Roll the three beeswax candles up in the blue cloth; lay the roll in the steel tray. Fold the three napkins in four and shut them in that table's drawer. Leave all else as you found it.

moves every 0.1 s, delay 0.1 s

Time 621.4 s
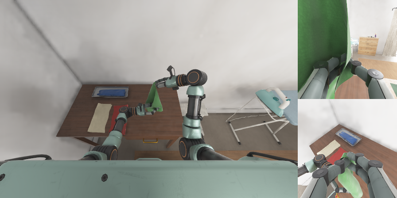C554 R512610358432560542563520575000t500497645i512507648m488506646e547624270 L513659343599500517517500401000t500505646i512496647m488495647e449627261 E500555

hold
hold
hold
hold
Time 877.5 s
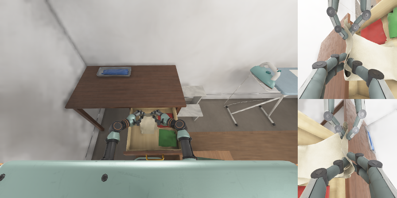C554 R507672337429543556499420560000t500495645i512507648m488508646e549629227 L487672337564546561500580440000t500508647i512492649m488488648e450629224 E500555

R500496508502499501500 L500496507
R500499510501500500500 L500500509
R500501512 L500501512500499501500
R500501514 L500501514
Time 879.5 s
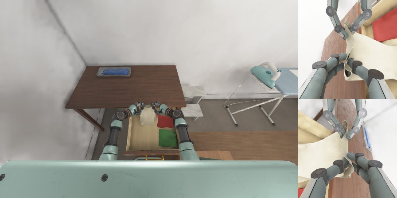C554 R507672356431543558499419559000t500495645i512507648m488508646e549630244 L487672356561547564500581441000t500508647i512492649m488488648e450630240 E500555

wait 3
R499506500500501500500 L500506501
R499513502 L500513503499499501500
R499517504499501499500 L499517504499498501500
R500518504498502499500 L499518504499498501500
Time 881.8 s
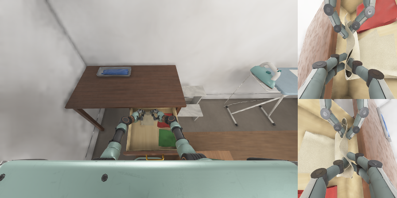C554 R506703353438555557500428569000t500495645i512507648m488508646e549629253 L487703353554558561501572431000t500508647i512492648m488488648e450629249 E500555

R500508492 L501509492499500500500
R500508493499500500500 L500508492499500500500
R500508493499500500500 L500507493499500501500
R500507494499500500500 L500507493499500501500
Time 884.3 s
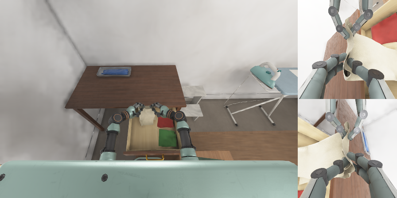C554 R506663349428540556499418557000t500495645i512507648m488508646e549630237 L486663349563544564501582443000t500508647i512492649m488488648e450630232 E500555

R500478498502498501500 L500477498502501499500
R500478498502499502500 L500478498502502499500
R500479498502499502500 L500479498
R500480498502498501500 L499480499501501499500
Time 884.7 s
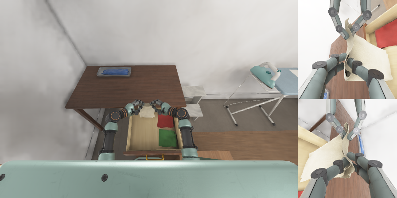C554 R506653348426537556499416555000t500495645i512507648m488508646e549630236 L486652348565542564500583445000t500508647i512492649m488488648e450630232 E500555

R500483499 L500483499502501499500
R500485499501499501500 L500485498502501499500
R500488498501499501500 L500488498501501499500
R500493498 L500493499
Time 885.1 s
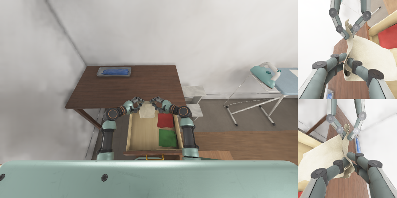C554 R506645348424535555499415553000t500495645i512507648m488508646e549630236 L486645348566540564501585447000t500507647i512492649m488488648e450630232 E500555

hold
L500501499
hold
hold
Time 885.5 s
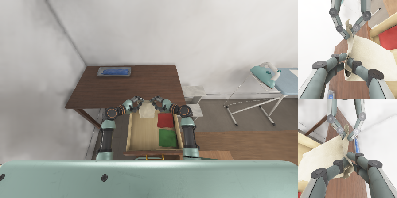C554 R506644348424535555499415553000t500495645i512507648m488508646e549630236 L486644348567539563501585447000t500507647i512492649m488488648e450630232 E500555

hold
hold
hold
hold
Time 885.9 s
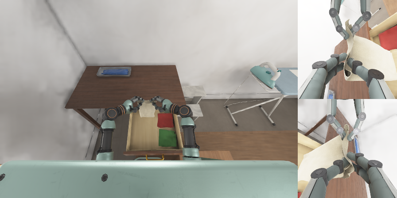C554 R506644348424535555499415553000t500495645i512507648m488508646e549630236 L486644348567539563501585447000t500507647i512492649m488488648e450630232 E500555

hold
hold
hold
hold
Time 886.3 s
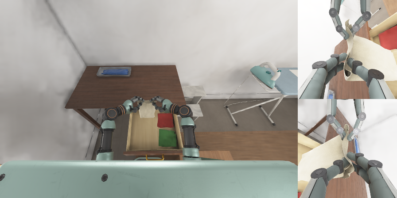C554 R506644348424535555499415553000t500495645i512507648m488508646e549630236 L486644348567539563501585447000t500507647i512492649m488488648e450630232 E500555

hold
hold
hold
R501500490 L500500489
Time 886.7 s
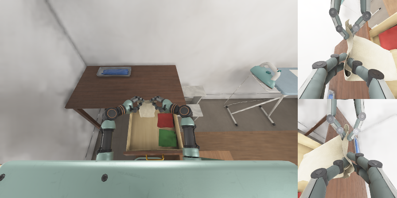C554 R506644348424535555499415553000t500495645i512507648m488508646e549630236 L486644348567539563501585447000t500507647i512492649m488488648e450630232 E500555

R501499479500499501500 L501500477501501499500
R501498468501498502500 L501498467501502499500
R501497459501497502500 L500497459501503498500
R500498448500497502500 L500498448500503498500
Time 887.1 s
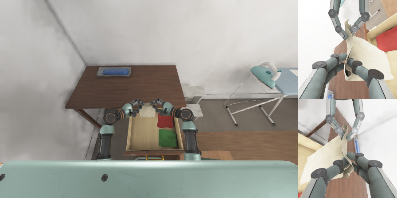C554 R507643337422534553499415553000t500495645i512507648m488508646e549629224 L486643337568538562501585447000t500507647i512492649m488488648e450628219 E500555

R500500440500497502500 L500501440500503498500
R500502439 L501502439
R501504443500498501500 L501504443500502499500
R501508462 L501508462
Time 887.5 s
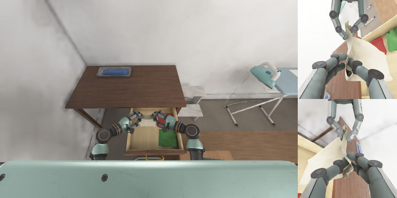C554 R507643313420532551500415553000t500495645i512507648m488508646e549621201 L487643312571536560501585447000t500507647i512492649m488488648e451617196 E500555

R500513485 L501513485
R499522518499502499500 L500522519499499500500
R499532546498503498500 L499532545498497502500
R499540556497504497500 L499540556497496503500
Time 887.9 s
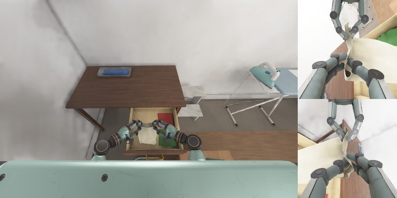C554 R507650312421533552500415553000t500495645i512507648m488508646e549623207 L487650312571537560501585447000t500507647i512492649m488488648e450620201 E500555

R500546555496505496500 L500546555496496503500
R500548550496506496500 L500547550496495504500
R499547547497506496500 L500546547497494504500
R499545545497505496500 L500545545497494504500
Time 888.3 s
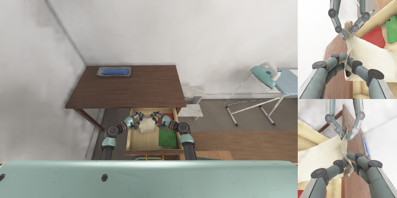C554 R506672337427540556500419558000t500495645i512507648m488508646e549630228 L486672337564544563501581442000t500507647i512492649m488488648e450629223 E500555

R499543540496505496500 L500543540496494505500
R500539533496505496500 L500539533496495504500
R500534526497504496500 L501534526497496503500
R500529520497504496500 L500529519497497503500
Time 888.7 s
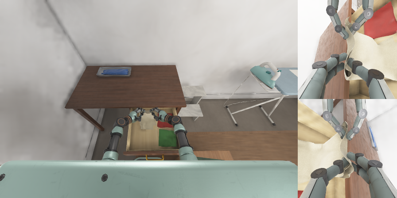C555 R506688352433546558500421562000t500495645i512507648m488508646e549630247 L486688351557550565501579438000t500508647i512492649m488488648e450630241 E500555

R500522514497503497500 L500521514497497503500
R499512507 L500512507
hold
L500501499
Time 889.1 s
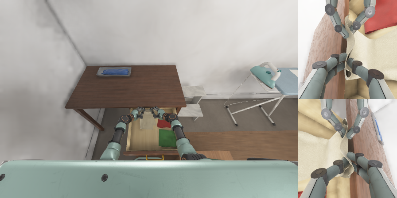C555 R506695357436550559499423564000t500495645i512507648m488508646e549629253 L486695357554554565501577436000t500508647i512492649m488488648e450630247 E500555

R500501498
R500501499500501500500
hold
hold
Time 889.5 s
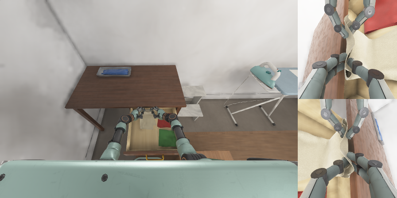C554 R506695357436550559500423564000t500495645i512507648m488508646e549629253 L486695357554554565501577436000t500508647i512492649m488488648e450630248 E500555

R500504497 L500504497
R500507494499500500500 L500507494499500500500
R500509491498500500500 L499508492498500500500
R500509491498500500500 L499509491498500500500
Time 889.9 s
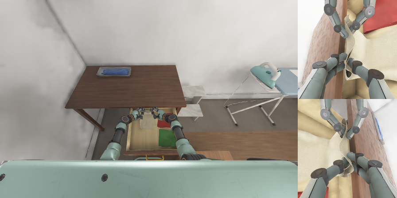C554 R506697356437550559500424565000t500495645i512507648m488508646e549629252 L486697355554554565501576435000t500508647i512492649m488488648e450630247 E500555

R500510491498500500500 L499510490498500500500
R500510491 L500510490498499500500
R500509490498500500500 L500509491
R500509490 L500509491498500500500
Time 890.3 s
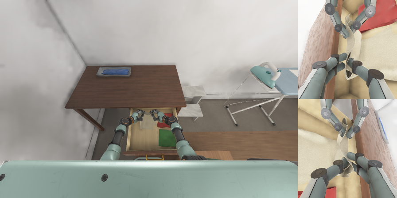C554 R506701351436552557500426568000t500495645i512507648m488508646e549629251 L486701351553556563501574433000t500508647i512492649m488488648e450630245 E500555

R500509491498500500500 L500508491
R500508491 L500508491499500500500
R500507491499500499500 L500508491498500500500
R500507491499500499500 L501507490
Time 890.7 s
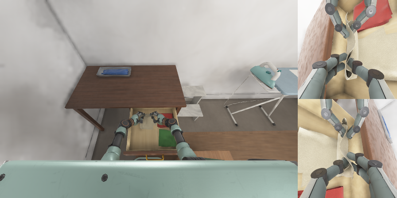C554 R506704348437554556500428569000t500495645i512507648m488508646e549629249 L486704348553558562501572431000t500508647i512492649m488488648e450630244 E500555

R499507491498500500500 L501507490499500500500
R500508490 L500507491499500500500
R500507491499500500500 L500507492498500500500
R500506492499500500500 L500506492
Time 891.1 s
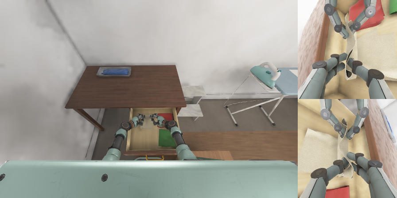C554 R506707343437555554499430571000t500495645i512507648m488508646e549630247 L486707344553560560501570429000t500508647i512492649m488488648e450630242 E500555

R500505493499501500500 L500505493499500500500
R500505494 L500505494
R500503496499500500500 L500503496
R500502498
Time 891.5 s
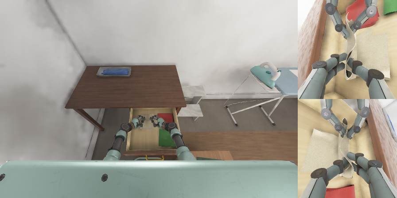C554 R506708341437556554500430572000t500495645i512507648m488508646e549630246 L486708341553560560501570428000t500508647i512492649m488488648e450630240 E500555

hold
hold
R499504498 L499504498499500501500
R499507496500499500500 L499506496
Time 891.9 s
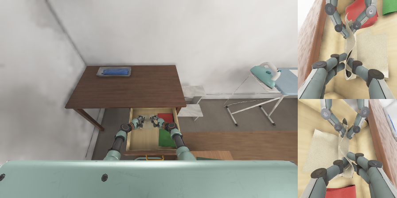C554 R506709341437556554500431572000t500495645i512507648m488508646e549630246 L486709341553561559501569428000t500508647i512492649m488488648e450630240 E500555

R498508495 L499508494499499501500
R498508495499499500500 L498509493
R498509494 L498510494499499501500
R498510494499500500500 L498510494499499501500
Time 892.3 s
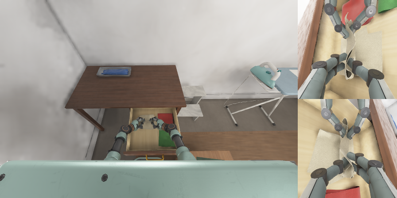C554 R505713338437557552499432573000t500495645i512507648m488508646e549630247 L485713338551563559501568427000t500508647i512492649m488488648e450630240 E500555

R498510494499500501500 L498509494499499501500
R498509495499499501500 L498509494498499501500
R499509495 L498510495499499501500
R499509496 L499509496500499501500
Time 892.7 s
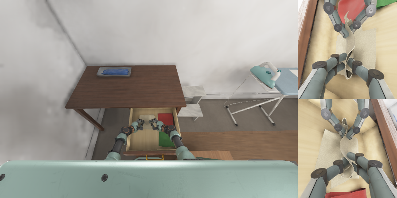C554 R504716337436557551499433574000t500495645i512507648m488508646e549629249 L484716336549564559501567426000t500508647i512492649m488488648e450630240 E500555

R498509496499500500500 L499509496499499501500
R498509496 L499509496499499501500
R498509496 L498508496
R499508497 L499508496500500501500
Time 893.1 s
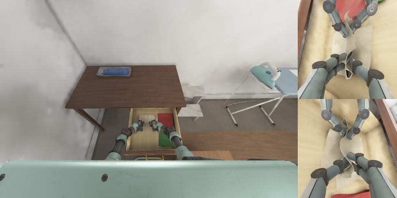C554 R504719335436558550499433575000t500495645i512507648m488508646e549629251 L484719335548566558501566425000t500508647i512492649m488488648e450630241 E500555

R499508497499500500500 L499507497499499501500
R499507498 L499506498499499501500
L499504498
hold
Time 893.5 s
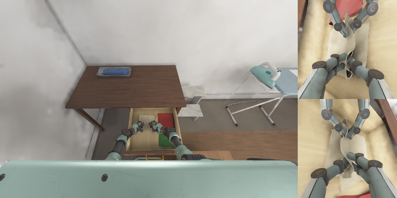C554 R503721334436558550499434575000t500495645i512507648m488508646e549629253 L483721334546567558501565424000t500508647i512492649m488488648e450630241 E500555

R500502499 L500502499
hold
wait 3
R500503500
hold
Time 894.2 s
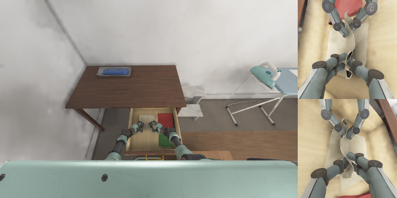C554 R503722334436558550499434575000t500495645i512507648m488508646e549629253 L483721334546567558501565424000t500508647i512492649m488488648e450630241 E500555

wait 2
Rt500514493i500485493m500492497 Lt500482491i500515493m500515494
Rt500504497i500494496m500498499 Lt500492494i500507495m500508496
Rt500493499i500504498m500504500 Lt500504497i500497497m500500498
Rt500489500i500508499m500507501 Lt500508499i500493498m500497499
Rt500489501i500509499m500507501 Lt500508500i500492500m500495500
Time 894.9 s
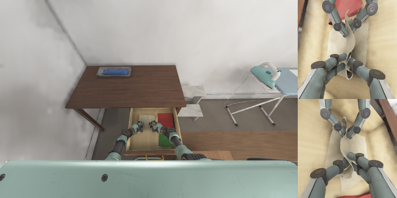C554 R503722334436558550499434575000t500492644i512508646m488509645e549629254 L483721334546567558501565424002t500509645i512492646m488490646e450630241 E500555

Ri500506500m500504501 Li500494501
Rt500498500i500502500 Lt500502500i500498500m500498500
hold
R500501499t500494500i500506500m500507500 L500501499t500506500i500494500m500494500
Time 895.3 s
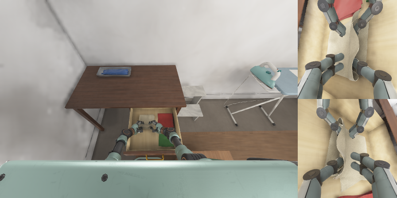C554 R503722334436558550499434575014t500484645i512515646m488515647e549629253 L483721334546567558501565424014t500516645i512485646m488485647e450630241 E500555

R500500499 L500499499
R499498498t500492500i500508500m500508500 L500498498t500508500i500492500m500492500
R499497498t500492500i500509500m500508500 L500497497t500508500i500492500m500492500
R500496497 L500496497
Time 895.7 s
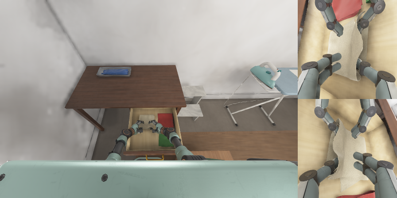C554 R503720334436558550499434575033t500474645i512524646m488524647e549629251 L483720333546567558501565424033t500526646i512476647m488476647e450630239 E500555

R500496496 L500496496i500496500m500496500
R500497494 L500497494
R500498492 L500498492
R500497490 L500497490
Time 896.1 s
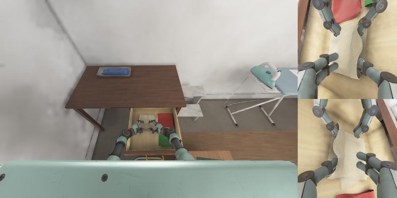C554 R503718331436558550499434575038t500472645i512527646m488527647e548630246 L483718331546567558501565424037t500528646i512473647m488473647e451630235 E500555

R500497489 L500496488
R501495488 L500495487
R502492488 L500492488
R503488489500499501500 L500488489501501499500
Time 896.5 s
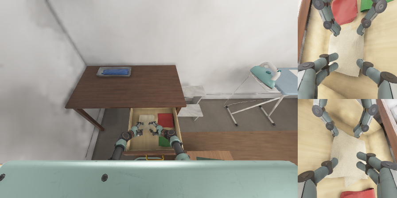C554 R504714326435558550499434575038t500472645i512527646m488527647e548630238 L483714325546567558501565424038t500528646i512473647m488473647e452629229 E500555

R504484490 L500484490501501498500
R506485494m500501500 L500485494500501498500i500499500m500499500
R507489499499500500500 L500488499499501498500
R507493503498500499500 L499491502498501499500
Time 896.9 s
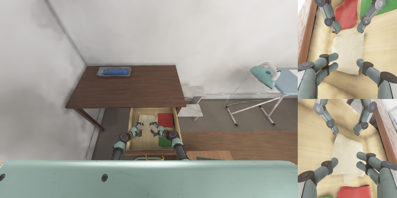C554 R506709324435558549499435576038t500472645i512527646m488527647e549630231 L483708324549566557501565424038t500528646i512473647m488473647e452628223 E500555

R507494504497501499500 L499493503498501499500
R507494504 L499493503498501499500
R507494504498501499500 L499492503498501499500
R505495503 L499494501498501499500
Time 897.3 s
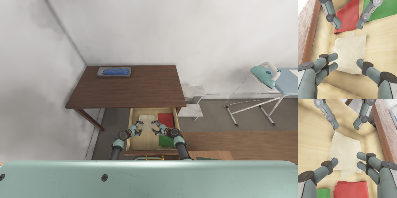C554 R509705326437561547499438578038t500472645i512527646m488527647e550630230 L483704325551567554501562422038t500528646i512473647m488472647e451629223 E500555

L500497500
hold
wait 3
R500500499
hold
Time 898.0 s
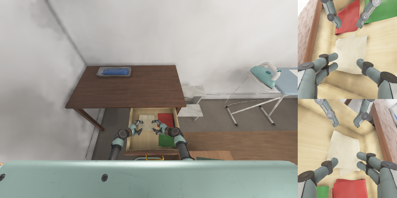C554 R510705326437561547499438579038t500472645i512527646m488527647e550630230 L483703325551567553501562421038t500528646i512473647m488472647e451629223 E500555

R499500499
hold
hold
hold
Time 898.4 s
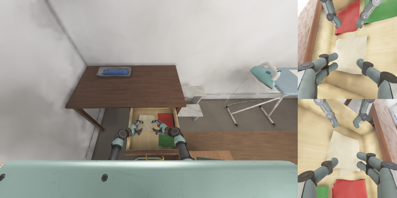C554 R510705326437561547499438579038t500472645i512527646m488527647e550630230 L483704325551567553501562421038t500528646i512473647m488472647e451629223 E500555

R501502502499500500500 L502503500
R502503504 L505504501499501499500
R503504506499500500500 L507504502499502498500
R503505507498501499500 L508505503499502497500
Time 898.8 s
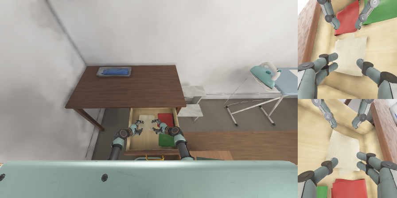C554 R510705328437562546499439579038t500472645i512527646m488527647e550630232 L485705326553567552501561421038t500528646i512473647m488472647e451629225 E500555

R503505508498501499500 L509506503498502497500
R502505508498501499500 L509506503498502497500
R503506509 L510507503498502496500
R503506510498501499500 L510508503498502496500
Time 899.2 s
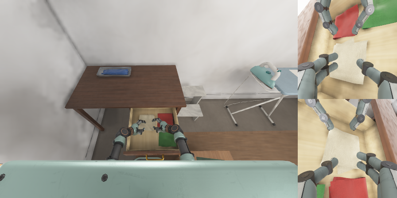C554 R511707332438564545499442581038t500472645i512527646m488527647e551630237 L489707327558566548501558419038t500528646i512473647m488472647e452630231 E500555

R503508509 L510509503498503497500
R503509509498500499500 L510509503498503497500
R504510510498500499500 L510510503498502496500
R503511510498501499500 L510511503498502496500
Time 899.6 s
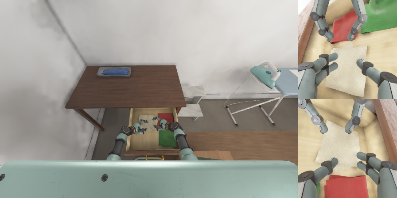C554 R513712337440567543499445583038t500472645i512527646m488528647e552630244 L494711329564564543502555417038t500528646i512473647m488472647e452630237 E500555

R503511509498501499500 L509511503498503497500
R503510509498501499500 L509510503498503497500
R503510508498501499500 L508510502498502497500
R503509506498500499500 L507510502498501497500
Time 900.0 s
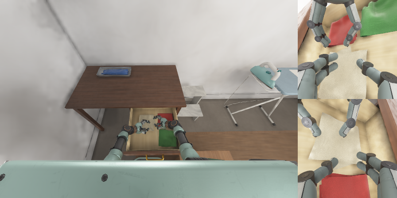C554 R514715340441569542499447585038t500472645i512527646m488528647e553629251 L498715330568562540501553415038t500528646i512473647m488472647e451630245 E500555

R503508505498500499500 L506509501499501498500
R502507505 L505506501499502499500
L503504500499501499500
R500502501
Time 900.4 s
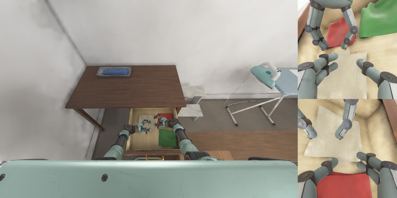C555 R515718342442570541499449586038t500472645i512527646m488528647e553629256 L500718330570561537501551414038t500528646i512473647m488472647e451629250 E500555

hold
hold
hold
L500504500
